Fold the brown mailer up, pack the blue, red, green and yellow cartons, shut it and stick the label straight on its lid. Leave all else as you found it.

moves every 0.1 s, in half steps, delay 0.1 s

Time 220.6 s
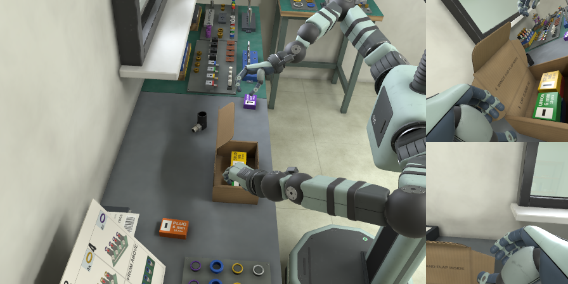C541 R530673515464568436409489540030t512518604i517561605m503561605r489561602e617631585 L524698435498592539575527440031t512483604i518439606m503440605r489439602e593634359

R446578548489496493500 L484488480524460483500
R442576536490492501500 L484488478524458483500
R442558513 L487488476524458481500
R448538494 L487488476526458481500
R469518490500498502500 L487488476526458481500
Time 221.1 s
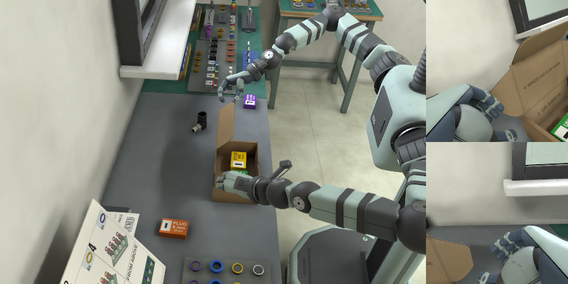C541 R516691525471565429408501539030t512518604i517561605m503561605r489561602e611642585 L519695430494581558595522479030t513482604i517439606m503440605r489439602e598639354

L486488478524458483500
L484488480524458483500
L480492486524460483500e492504503
L466504498518470486500e470490519
L457514507511480489500
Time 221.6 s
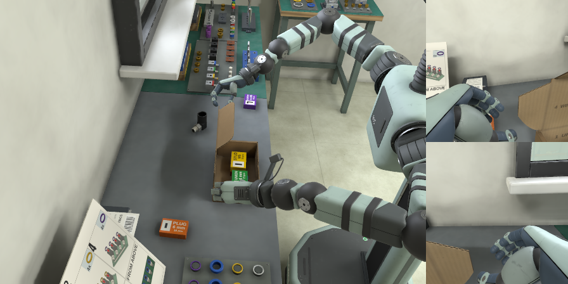C541 R512694524471564429407500538030t512518604i517561605m503561605r489561602e607643583 L513692425481568571598506520030t513482604i517439606m503440605r489439602e600641352

R500500500 L469510510507490495500
hold
hold
hold
hold
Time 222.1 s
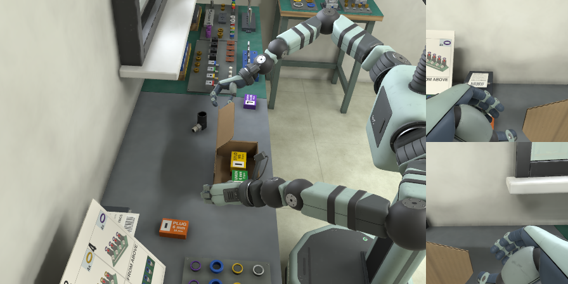C541 R512694524471564429407500538030t512518604i517561605m503561605r489561602e607643583 L507694426478564573595499530030t513482604i517439606m503440605r489439602e594639356

hold
R502500502
R502498502
R502498502
hold
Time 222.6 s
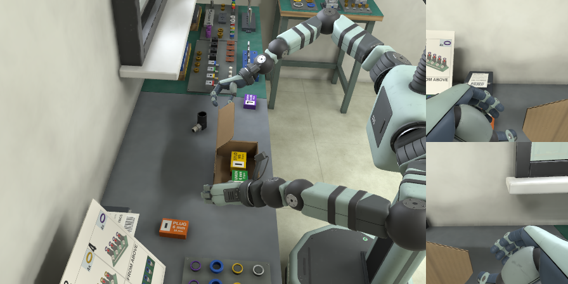C541 R512694524471564429407500538030t512518604i517561605m503561605r489561602e607643583 L507694426478564573595500530030t513482604i517439606m503440605r489439602e594639356

hold
R503500478500502500500 L497500524
R503498456 L497500546500502500500
R502498452500502500500 L500500552
R499500458 L503498545
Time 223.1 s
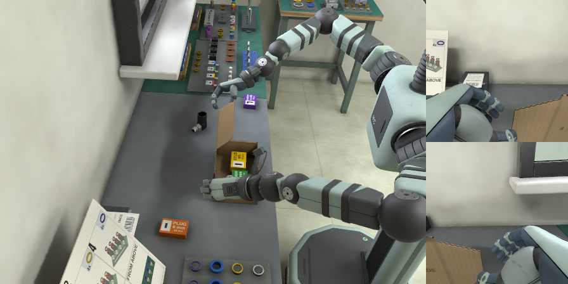C541 R512694518470564429408500539030t512518604i517561605m503561605r489561602e605643582 L506694432478565573596500529030t513482604i517439606m503440605r489439602e590637359

R501498460 L507498541
R502498464 L508498537
R503498478 L505498525
hold
R502498500
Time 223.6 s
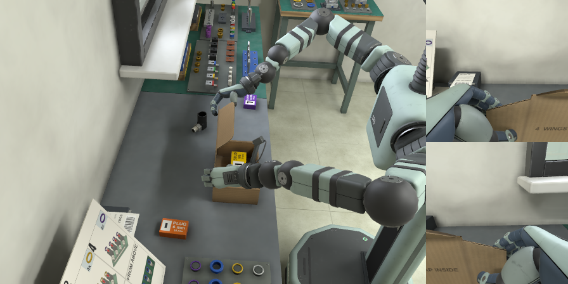C541 R512694510470564430408500539030t512518604i517561605m503561605r489561602e600641577 L507694441478564573596500529030t513482604i517439606m503440605r489439602e584633365

hold
hold
R502498500
hold
R502496498
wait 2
R504500500 L504498500
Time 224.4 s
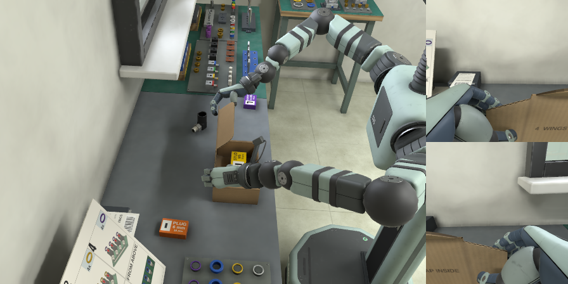C541 R512693510470564430408500539030t512518604i517561605m503561605r489561602e600641577 L507694441478564573596500529030t513482604i517439606m503440605r489439602e584633365

hold
Rt500503500i500497500m500497500r500496500 Lt500497500i500506499m500504500r500504500
Rt500504500i500495500m500496500r500495500 L502498500t500496500i500507499m500505500r500505500
Rm500496500r500495500 Lt500496500i500507500m500505500r500505500
Rt500503500i500495500m500496500r500494500 Lt500496500i500505500m500505500r500505500
Rt500503500i500495500m500496500r500499500 Lt500496500i500504500m500505500r500505500
Rt500503500i500495500m500496500r500501500 Lt500496500i500506500m500505500r500505500
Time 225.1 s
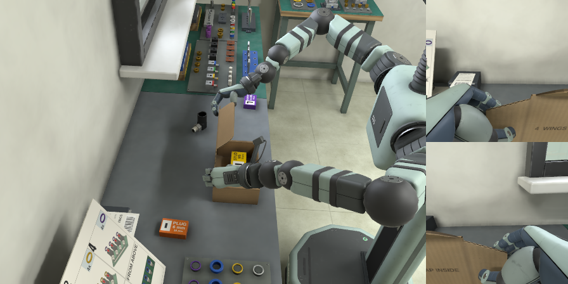C541 R512694510470564430408500539022t513522604i517556605m503557605r489556603e600641577 L507694441478564573596500529020t513478604i517446606m503445605r489444602e584633365

Rt500503500i500495500m500495500 Lt500496500m500506500r500506500
R502498500t500503500i500495500m500495500 Lt500496500i500505500m500506500r500501500
Rt500503500i500495500m500495500 Lt500496500i500506500m500506500
Rt500504500i500495500m500495500 Lt500496500i500506500m500506500
Ri500495500m501500500 Lt500496500m500501499
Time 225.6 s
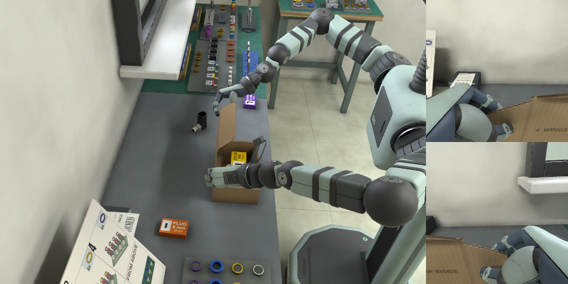C541 R512694510470564430408500539011t513526604i517549605m503550605r489557603e600641577 L507694441478564573596500529007t513472604i517453606m503453606r489448603e585633365

Rt500504500i500494500m500501500
Rt500504501 Lt500496499i500503499m500503499r500501499
Ri500498500 Lt500493497i500505497m501505498r500502499
Rt500504500 Lt501491497i500506497m501506498
Rt500503499i500497499m500499500r500499500 Lt501490497m501506498
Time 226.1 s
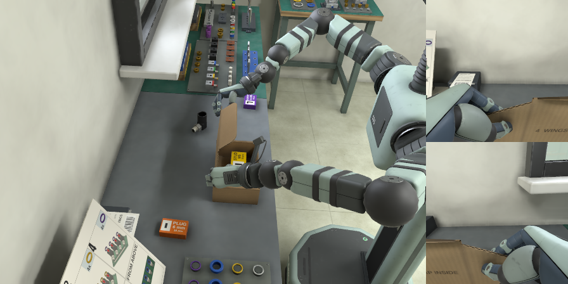C541 R512694510470564430408500539004t513530605i517544606m503550605r489557603e600641577 L507694441478564573596500529001t513470604i517458605m503455606r489449602e585633365

Rt500506498i500494498m500498499r500498499 Lt501491497
Rt501509497i500492497m500497499
Rt501510497i499491497r500498499
Rt501510496m500498499
hold
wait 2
